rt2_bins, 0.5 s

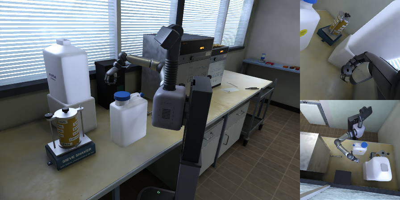R 489 -274 305, 1 2 -100, 66 75 2, 27, tips 13 19 104, 17 59 105, 3 59 105, -11 53 102. Base. Camera -40 919 769, 18 -89 -41, -97 -22 5

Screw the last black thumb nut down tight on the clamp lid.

0 128 128 128 128 128 128 215 129 130 128 128 128 128 128 128 128 128 128 128 118 184 130
